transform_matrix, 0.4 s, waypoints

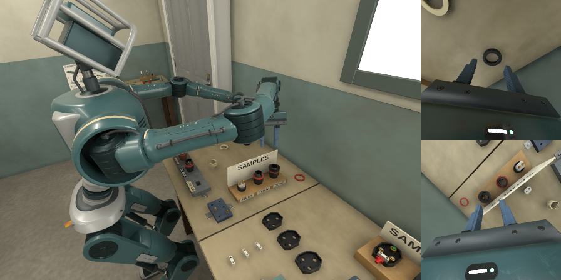R 545 -187 172, -12 -23 -97, -88 48 -1, 38. L 627 70 38, 12 -23 -97, 88 47 0, 60. Base. Camera 103 -684 598, 33 79 -53, 90 -43 -8
right matrix: -0.463 -0.879 -0.115 0.545 -0.848 0.477 -0.231 -0.187 0.258 -0.009 -0.966 0.172; gripper: 0.038
left matrix: -0.454 0.883 0.116 0.627 0.854 0.468 -0.228 0.070 -0.255 -0.005 -0.967 0.038; gripper: 0.060
base: 0.000 0.000 0.000

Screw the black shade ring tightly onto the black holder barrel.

left matrix: -0.444 0.888 0.122 0.628 0.858 0.460 -0.228 0.071 -0.258 0.004 -0.966 0.016
